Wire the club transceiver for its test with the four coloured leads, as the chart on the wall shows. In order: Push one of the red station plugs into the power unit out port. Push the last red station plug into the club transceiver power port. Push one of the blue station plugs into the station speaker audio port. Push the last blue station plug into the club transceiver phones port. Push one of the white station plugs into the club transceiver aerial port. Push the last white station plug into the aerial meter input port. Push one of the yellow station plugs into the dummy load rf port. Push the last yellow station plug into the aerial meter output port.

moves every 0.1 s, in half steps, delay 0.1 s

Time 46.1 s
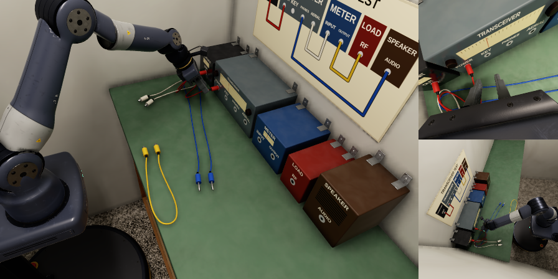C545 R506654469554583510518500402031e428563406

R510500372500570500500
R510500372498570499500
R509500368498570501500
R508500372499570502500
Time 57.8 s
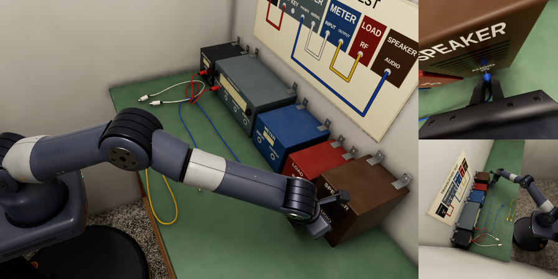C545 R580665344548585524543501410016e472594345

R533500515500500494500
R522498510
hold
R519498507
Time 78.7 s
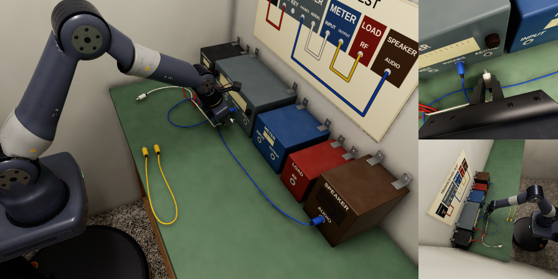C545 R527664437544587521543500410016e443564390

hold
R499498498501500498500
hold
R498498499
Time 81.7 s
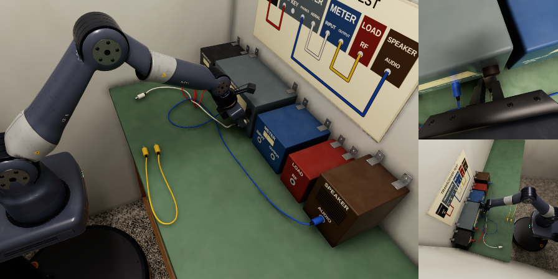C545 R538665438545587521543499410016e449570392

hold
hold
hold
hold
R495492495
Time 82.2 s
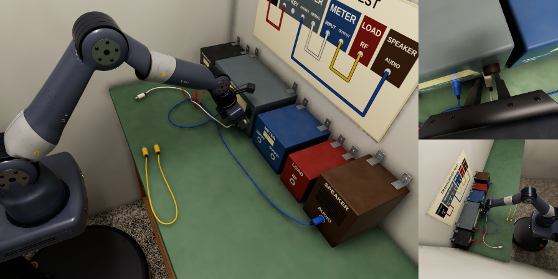C545 R538665438544587520543499410031e449570392

R486484492
R470468488502496499500
R450452485500490500500
R437450489500478500500
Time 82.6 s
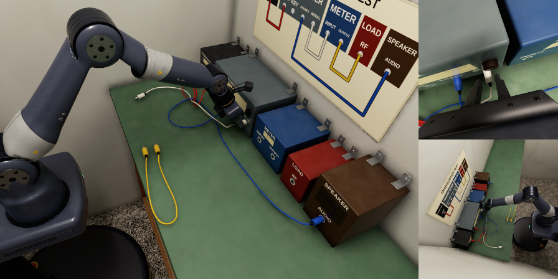C545 R535662437544587521544500410031e446567390

R432464507499462502500
R433478519499448502500
R436490528499438502500
R439498533499432502500
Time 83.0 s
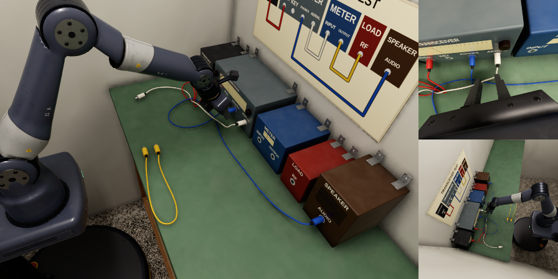C545 R521654438537588531566499425031e437558385

R438500537499430502500
R438498537499430502500
R439498535501430502500
R439498535499430502500
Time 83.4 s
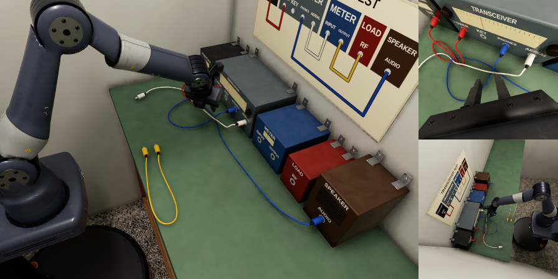C545 R508654446517588544594499466031e436557385

R437500535500430500500
R439500535500432500500
R439500533500432500500
R439498533500432500500
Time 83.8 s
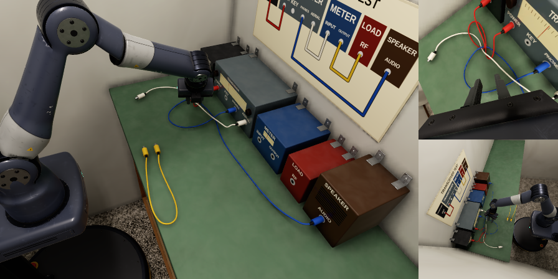C545 R494654453493589545599500517031e437559389

R439498533500432500500
R437498533498432499500
R437500533498432499500
R439498533500432500500
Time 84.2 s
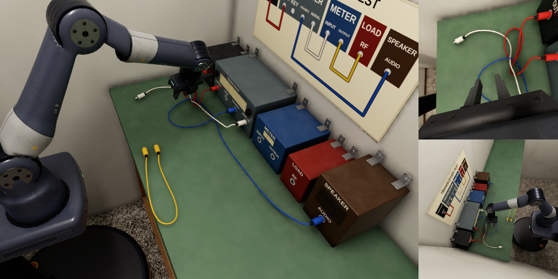C545 R481654461472589535577500564031e438563396

R439500533500432500500
R440500531500432500500
R440498531500432500500
R440498531500432500500
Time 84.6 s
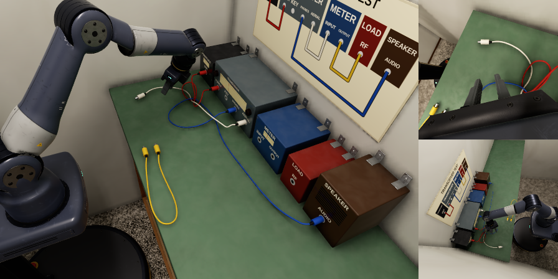C545 R468655469459590516536500593031e437568405

R437500533501432498500
R440500531501434498500
R440498531500432500500
R442502530502434501500
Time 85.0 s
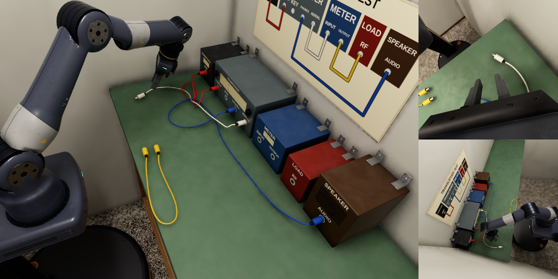C545 R455655476458590493485500599031e433574416

R444510531502436501500
R452522524500446500500
R464534517501460498500
R477536508502474499500
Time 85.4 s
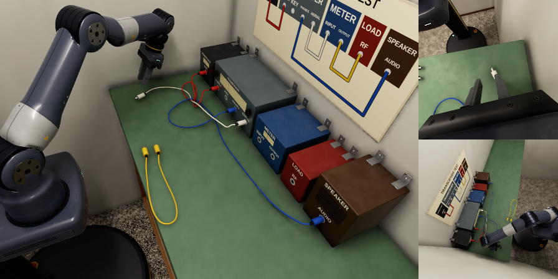C545 R443657483465590475442500582031e426581426

R491526504
R498514499500498500500
hold
hold
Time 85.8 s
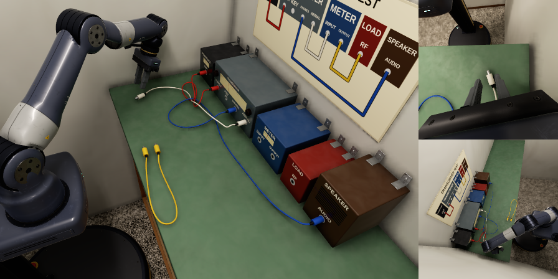C545 R441663485469591471433500574031e424584429

hold
R499498498
R499500498
R499510498500498500500
R498522499500494500500
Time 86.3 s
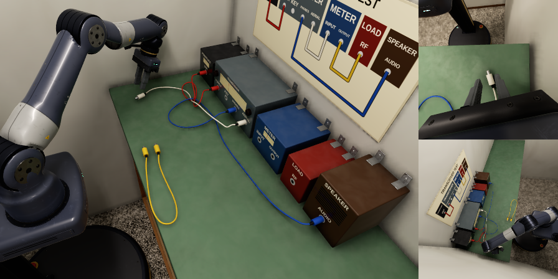C545 R441664485469591471433501574031e424584429

R500540500
R500554500500496500500
R501548498
R499530498
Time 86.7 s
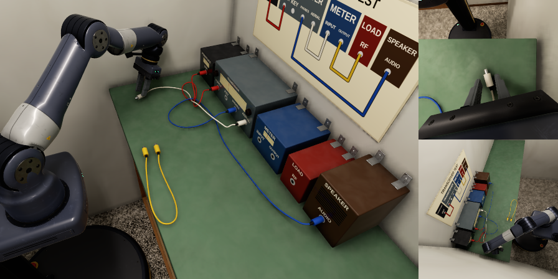C545 R441674485470590470430501571031e425588432

R499512496
hold
hold
R499500498500500500469
hold
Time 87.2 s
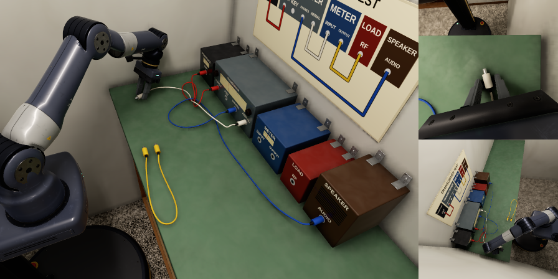C545 R441676485470591470430501571031e425590433

hold
R501498496
hold
hold
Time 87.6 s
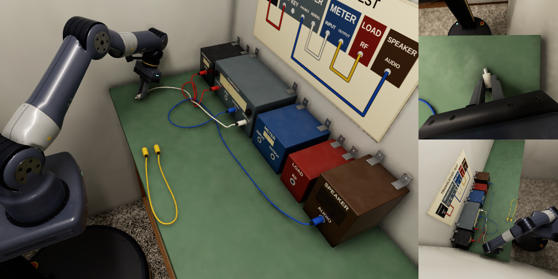C545 R441676485470591470430500571016e425590433

hold
hold
R499486498
R501468498
R505438495502506501500
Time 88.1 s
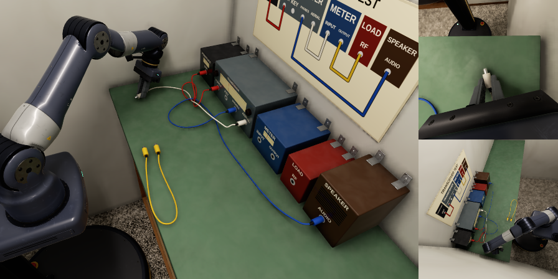C545 R441675485470590470430501571016e425589433

R512418487500516500500
R526418474500532500500
R541436463500548500500
R554458454500560500500
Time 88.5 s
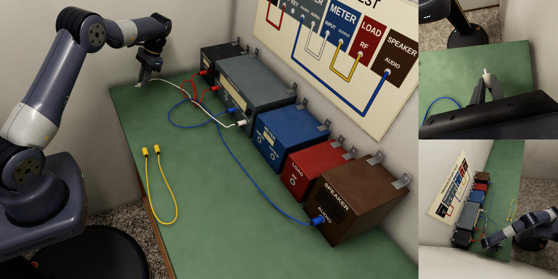C545 R445659482465591476444500583016e426581427

R557480451500564500500
R560492448500568500500
R562496448500568500500
R559498450500568500500
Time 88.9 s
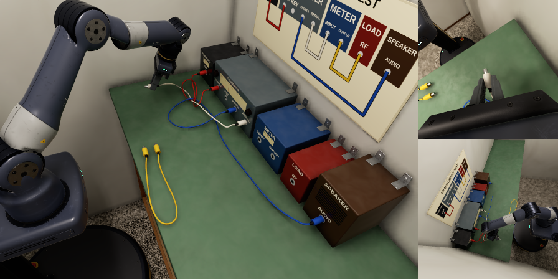C545 R458655471458590496490500599016e433572414

R560498448499568498500
R562498448499570498500
R562498448500568500500
R562498448500568500500
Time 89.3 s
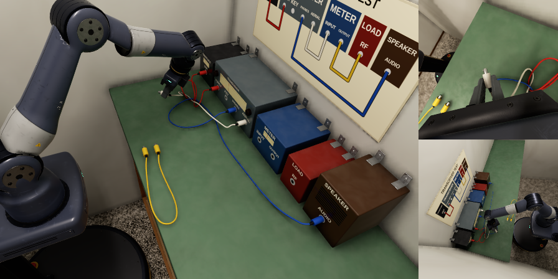C545 R471655461461591517541500591016e437566402

R560498448501568498500
R560498448499568498500
R562498448498568499500
R562498448500568500500
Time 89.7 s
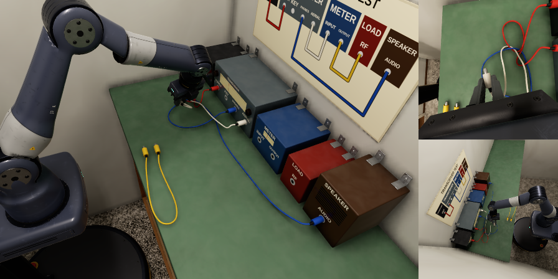C545 R484655450475591534580500560016e438561391

R562498446501570498500
R562498446499570498500
R562498448498568499500
R562498448498568499500
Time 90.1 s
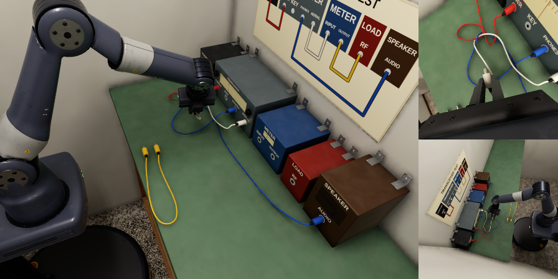C545 R498655439495591542599500512016e437557383

R562498446500570500500
R560498446500568500500
R560500446498568499500
R560498448499568498500
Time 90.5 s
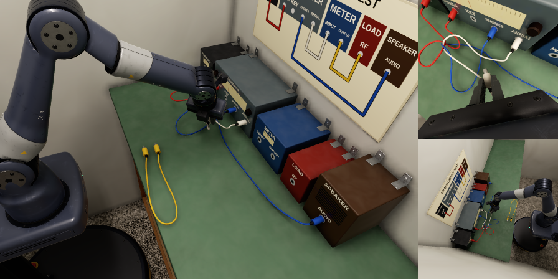C545 R512655427516591539592501461016e437556379

R562500448499568498500
R567508452498566499500
R571518459498562499500
R569534473500550500500
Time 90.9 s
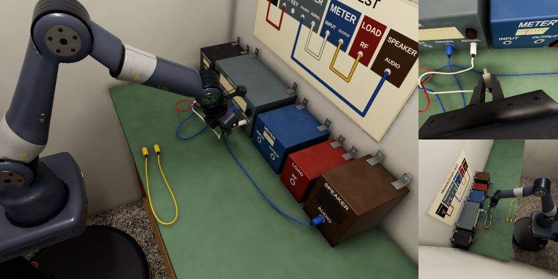C545 R526657417533591526562500421016e439557378

R561542488500536500500
R544536499501520498500
R524522504
R508508502
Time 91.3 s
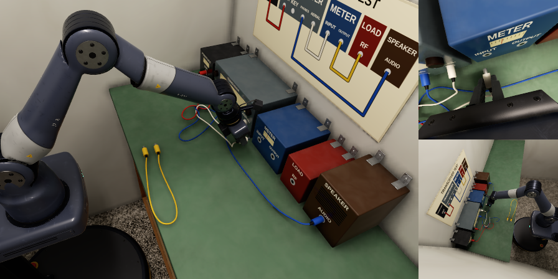C545 R538664415538591518542500409016e449565380

R501502498500500500500
hold
hold
R507498498
R514500495
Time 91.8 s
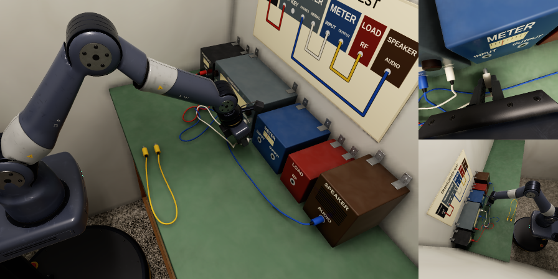C545 R539665415539591518542500409016e450566381

R519500493
R518500495
R515500498
R514498502
